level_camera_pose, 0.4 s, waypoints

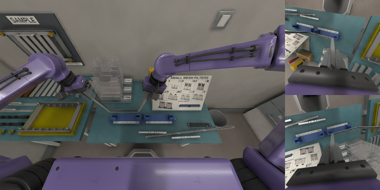R 23 414 277, -28 96 -1, -96 -28 2, 14. L -270 414 279, 29 96 0, -96 29 0, 15. Base. Head 0 55. Camera 1449, 0 82 57, 100 0 0
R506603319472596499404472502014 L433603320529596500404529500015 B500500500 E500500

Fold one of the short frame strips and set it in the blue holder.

R493615319499600500400499500000 L446615320500600500400500501000
